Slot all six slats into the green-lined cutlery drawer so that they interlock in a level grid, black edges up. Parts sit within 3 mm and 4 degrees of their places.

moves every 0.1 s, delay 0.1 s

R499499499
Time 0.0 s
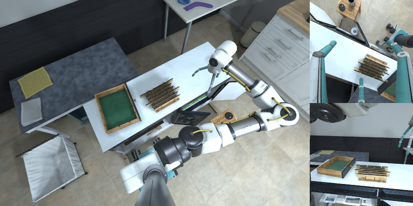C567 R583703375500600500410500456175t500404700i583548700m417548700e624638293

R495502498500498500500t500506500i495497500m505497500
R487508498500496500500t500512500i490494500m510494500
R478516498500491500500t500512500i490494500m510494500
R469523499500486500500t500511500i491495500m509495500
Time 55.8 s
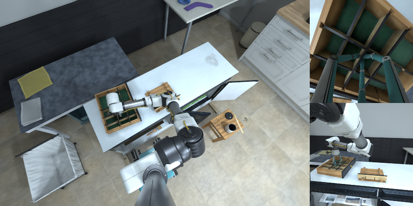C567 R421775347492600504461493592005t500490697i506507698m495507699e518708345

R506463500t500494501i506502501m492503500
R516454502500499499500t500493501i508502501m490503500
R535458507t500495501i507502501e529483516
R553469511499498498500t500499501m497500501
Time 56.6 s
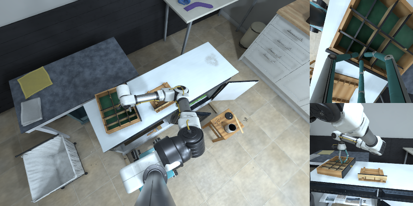C567 R445758353493600503458494591021t500483699i514509699m485509700e537702351

R573499515499497497500
R573499515499497497500e570478493
R573499515499497497500
R573499515499497497500
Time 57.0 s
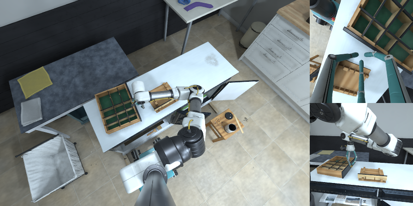C567 R469758358495600502455496589021t500483699i514509699m485509700e560697349

R573499515499497497500
R573499516499497497500
R573499515499497498500
R572501515499497498500
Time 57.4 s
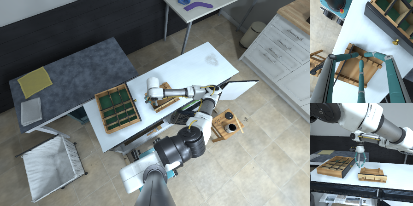C567 R494758363498600501452498587021t500483699i514509699m485509700e582688343

R568507514
R561514513500498498500
R543520509
R525522505
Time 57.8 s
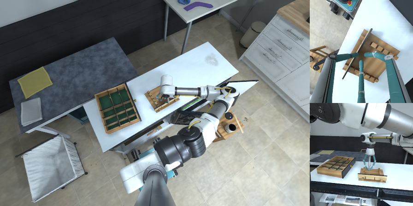C567 R516761368499600500449500586021t500483699i514509699m485509700e599677334

R510517501
hold
hold
hold
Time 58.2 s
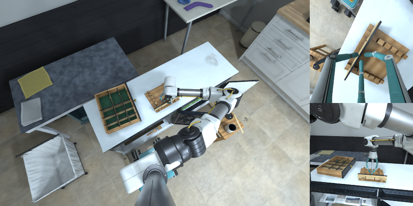C567 R520767368500600500449500586021t500483699i514509699m485509700e602676331

hold
R499502499
R499506499
R499512499
R500515499
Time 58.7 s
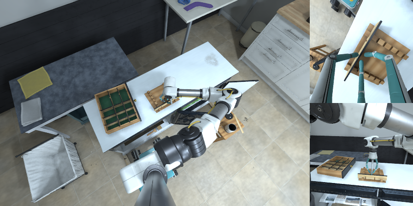C567 R520768368500600500449500586021t500483699i514509699m485509700e601676331

R500515498
R499512499
R499507499
hold
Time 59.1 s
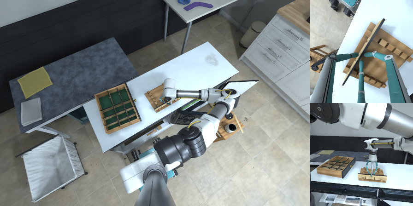C567 R520773369500600500449500586021t500483699i514509699m485509700e601679331

hold
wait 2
Rt500504501i497498501m504497500
hold
Rt500505500i496497500m505497500
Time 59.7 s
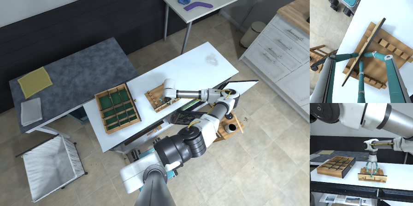C567 R520774369500600500449500586020t500484699i514509699m486508700e601679331

Rt500506500i495497500m505498500
Rt500506500i495497500m505498500
Rt500501500i495497500m501499500
Ri495496499
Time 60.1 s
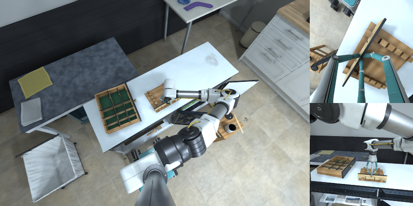C567 R520774368500600500449500586008t500490700i509506700m492506700e601679331

Ri494496499
Rt500512496i489493495m511493495
Rt500528488i472482484m531482484
Rt500542478i458473469m545473470
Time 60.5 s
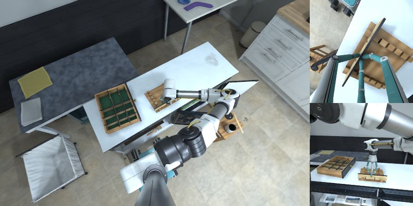C567 R520774369500600500449500586004t500489700i504504700m493505699e601679331

Rt500544476i454470464m548471465
R499494499t500542478
R499485499t500541478i454470465
R499471499
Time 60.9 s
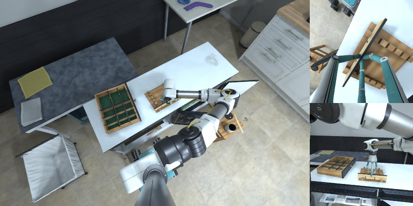C567 R520774368500600500449500586000t500493698i502505699m496505698e601679331

R499455499
R491445500500495500500e503479505
R478444500500486500500
R461454503500476499500
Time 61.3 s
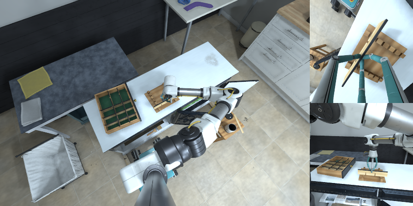C567 R519762369500600500448500585000t500493698i502505699m496505698e602674332

R447470504501467499500
R440485505501462499500
R440493505501459499500
R443497504501458500500
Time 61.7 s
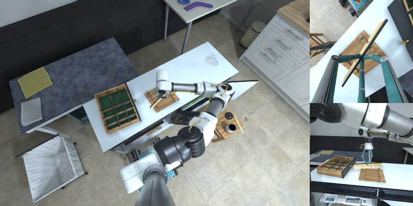C567 R505750370500600501423500564000t500493698i502505699m496505698e591678341

R447498504502458500500
R450499503502458501500
R452499503502458501500
R454498503502458501500
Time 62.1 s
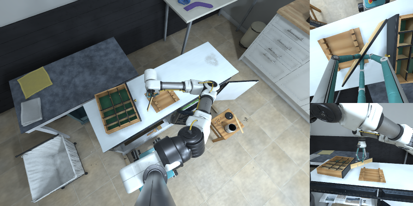C567 R487750372500600502402499521000t500493698i502505699m496505698e576684349

R454498504502458501500
R455498504502459501500e464497514
R455499504502459501500
R456499503501458501500
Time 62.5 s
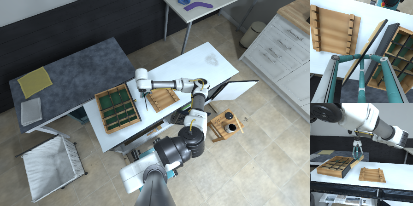C567 R472750374498600503404499473000t500493698i502505699m496505698e563685354

R456499503501458501500
R455498504501458502500
R455498504501458502500
R454498504501458502500
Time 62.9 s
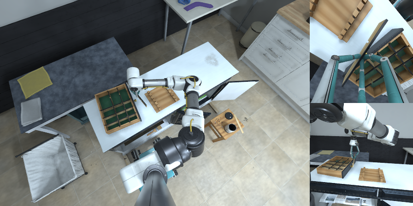C567 R457750376495600502427498431000t500493698i502505699m496505698e550684358

R453499504501458502500
R450499504501458502500
R448498505501458501500
R445498506501458501500
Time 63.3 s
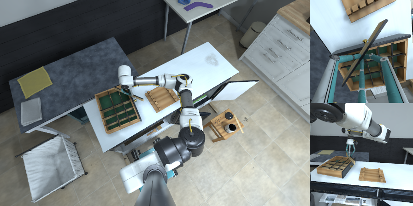C567 R441750378493600499468497405000t500493698i502505699m496505698e537682360

R441499506500458501500
R437500506500460502500
R436502506500464502500
R444505505500473502500
